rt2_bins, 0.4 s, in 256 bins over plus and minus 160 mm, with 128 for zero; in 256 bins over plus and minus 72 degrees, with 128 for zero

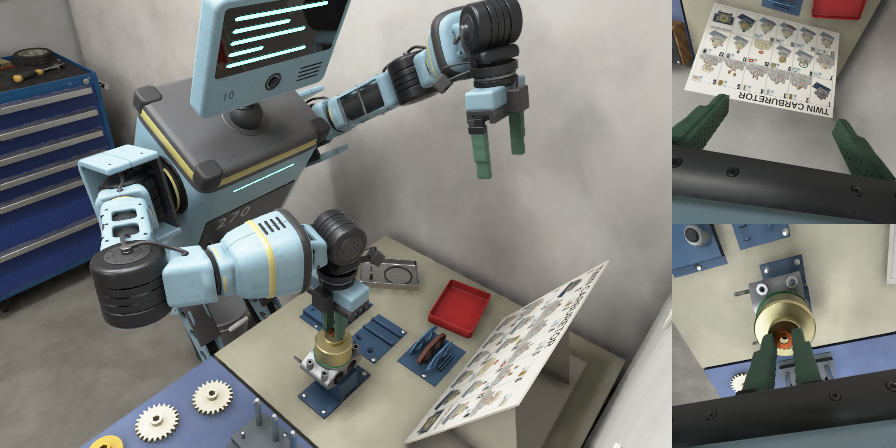R 484 -117 161, 0 -1 -100, 100 0 0, 18. L 622 125 473, 32 0 -95, 0 100 0, 110. Base. Camera 894 -598 833, -54 62 -57, 74 67 3

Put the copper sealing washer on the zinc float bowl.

0 128 128 123 128 128 128 179 128 128 128 128 128 128 0 128 128 128
